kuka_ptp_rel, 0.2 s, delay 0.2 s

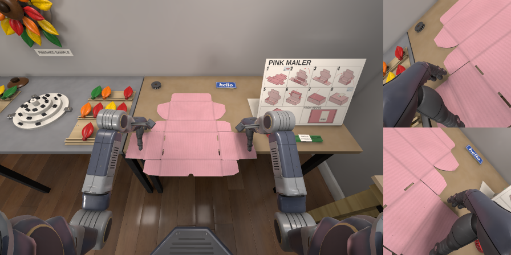R joints 35 23 -34 96 16 -83 -4, 512 -231 838, -10 -1 -100, 99 14 -10, 96, tips 15 -12 123, 21 106 124, 4 103 126, -13 107 122, -28 104 102. L joints 31 23 -34 96 14 -83 4, 516 208 840, -11 -3 -99, -99 6 10, 96, tips 15 12 123, 21 -106 124, 4 -104 126, -13 -107 122, -28 -104 102. Torso joints 578. Base. Head 0 52. Camera 108 0 1432, 61 0 -79, 0 -100 0

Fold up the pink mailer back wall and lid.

R: PTP_REL {A1 -2.11, A2 -5.40, A3 -2.22, A4 5.51, A5 -3.71, A6 1.14, A7 2.13}
L: PTP_REL {A1 -0.49, A2 2.64, A3 3.27, A4 -3.18, A5 4.79, A6 -1.92, A7 3.45}
L: SET_middle({middle_x 0.0, middle_y -1.2, middle_z -0.3})
